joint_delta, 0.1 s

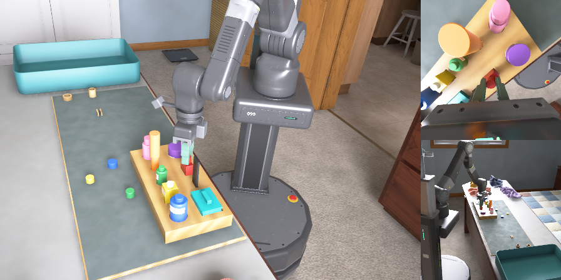R joints 25 49 99 0 32 75, 435 -245 803, 0 0 -100, -98 17 0, 21. Torso joints 456. Base. Camera 1246 -162 1400, -83 -3 -55, -8 99 8

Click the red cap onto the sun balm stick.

R499501501496499505513 B500500500
